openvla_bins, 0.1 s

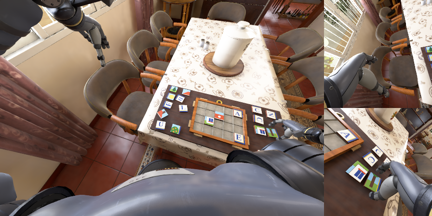R 666 138 634, 0 54 84, 15 -83 53, 70, tips 15 4 124, 24 89 125, 7 89 126, -10 40 66, -21 39 59. L -215 -204 404, 0 54 84, 18 83 -53, 96, tips 15 12 123, 21 -106 124, 4 -106 125, -13 -107 122, -28 -104 102. Base. Camera 652, 0 -54 -84

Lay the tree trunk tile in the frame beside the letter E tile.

128 129 130 128 128 128 159 128 128 128 128 128 128 128 128 128 128 128 128 128 128 128 128 128 128 128 128 128 255 128 128 128 128 128 128 128 128 128 128 128 128 128 128 128 128 128 128
